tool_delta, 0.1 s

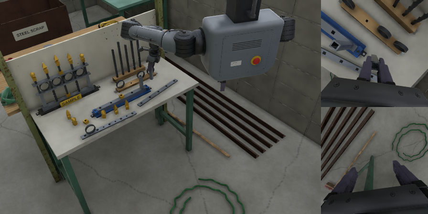R 355 1247 1623, 0 100 0, 2 0 -100, 94. L -123 1119 1670, -23 97 11, 42 0 91, 20. Base. Camera 1260, -3 66 75, 100 5 0

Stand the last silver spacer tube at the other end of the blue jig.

R500500500 L540472483504501487480 B500500500
